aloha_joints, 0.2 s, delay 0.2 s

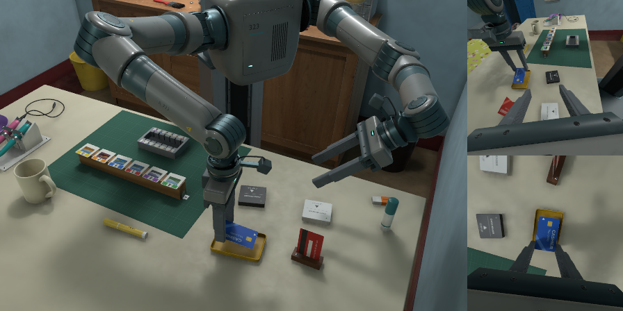R joints -56 130 41 94 110 -68 -14, 619 -428 52, 0 -1 -100, 70 -72 1, 53. L joints 87 -5 -72 40 123 -91 100, 648 -189 147, -46 -61 -64, -80 60 0, 74. Torso joints 615. Camera 1205 -728 787, -68 38 -62, 49 87 0
[1.513, -0.081, -1.257, 0.695, 2.151, -1.593, 1.748, 0.58, -0.982, 2.263, 0.712, 1.635, 1.924, -1.192, -0.242, 0.42, 0.615]

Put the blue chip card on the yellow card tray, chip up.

[1.513, -0.082, -1.257, 0.693, 2.151, -1.594, 1.748, 0.58, -1.008, 2.266, 0.707, 1.634, 1.913, -1.164, -0.237, 0.38, 0.615]
